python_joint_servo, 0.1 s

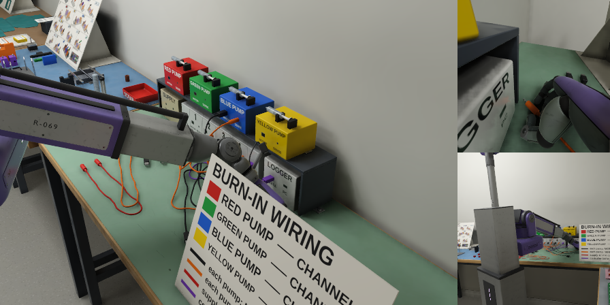R joints -6 67 133 -50 -43 122, 750 -18 796, 49 14 -86, 27 -96 0, 8, tips 18 28 104, 18 66 104, 6 36 87, -9 31 78, -19 32 70. Torso joints 704. Base. Camera 443 -879 1530, 16 84 -51, 98 -19 -1
arm.servo_j([-0.102, 1.164, 0.133, -0.879, -0.747, 2.121])
arm.gripper.move(0.008)
arm.move_thumb(0.018, 0.028, 0.104)
arm.move_index(0.018, 0.066, 0.104)
arm.move_middle(0.006, 0.036, 0.087)
arm.move_ring(-0.009, 0.031, 0.078)
arm.move_little(-0.019, 0.032, 0.070)
torso.move(0.704)
base.move(0.000, 0.000, 0.000)

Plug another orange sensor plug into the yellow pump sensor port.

arm.servo_j([-0.101, 1.160, 0.134, -0.877, -0.746, 2.122])
arm.gripper.move(0.003)
arm.move_thumb(0.018, 0.032, 0.104)
arm.move_index(0.018, 0.063, 0.104)
arm.move_middle(0.007, 0.037, 0.086)
arm.move_little(-0.018, 0.032, 0.070)
